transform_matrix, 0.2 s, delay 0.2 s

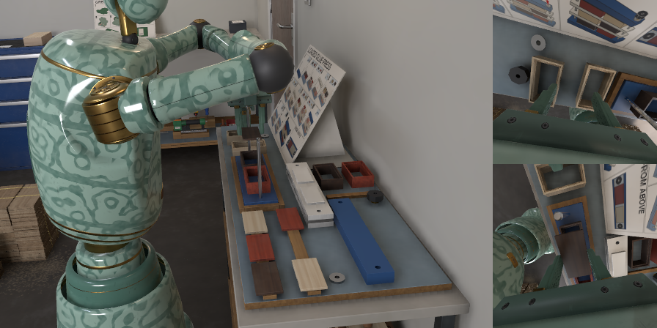R 405 28 144, 0 0 -100, 100 -2 0, 47. L 412 225 76, 0 -1 -100, -1 -100 1, 66. Base. Camera 279 -1198 572, 8 92 -39, 99 -11 -5
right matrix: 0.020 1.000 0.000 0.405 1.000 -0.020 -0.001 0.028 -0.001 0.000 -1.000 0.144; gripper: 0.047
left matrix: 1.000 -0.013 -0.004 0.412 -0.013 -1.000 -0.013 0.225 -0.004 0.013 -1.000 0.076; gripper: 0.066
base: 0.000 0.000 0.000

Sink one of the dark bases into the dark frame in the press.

right matrix: 0.021 1.000 -0.001 0.406 1.000 -0.021 0.002 0.029 0.002 -0.001 -1.000 0.100; gripper: 0.040
left matrix: 1.000 -0.013 -0.005 0.412 -0.013 -1.000 -0.013 0.225 -0.004 0.014 -1.000 0.076
